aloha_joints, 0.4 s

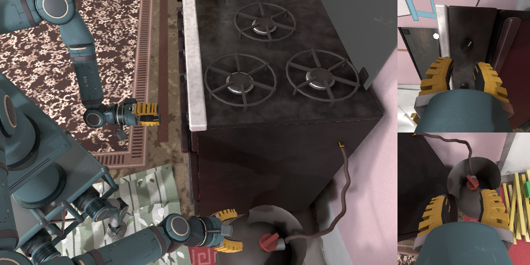R joints -60 -69 -116 106 4 -20 103, 311 -691 747, 66 -46 -59, -64 -75 -14, 54. L joints -25 91 11 106 164 87 -127, 434 -272 772, 67 -74 -1, 8 9 -99, 39. Torso joints 60. Camera 84 -780 1551, 41 38 -83, 66 -75 -1
[-0.444, 1.589, 0.189, 1.847, 2.857, 1.523, -2.209, 0.44, -1.052, -1.197, -2.016, 1.856, 0.068, -0.345, 1.806, 0.62, 0.060]

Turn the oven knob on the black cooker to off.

[-0.406, 1.683, 0.285, 1.688, 2.852, 1.449, -2.537, 0.42, -1.170, -1.397, -2.021, 1.597, -0.040, -0.345, 1.812, 0.60, 0.066]
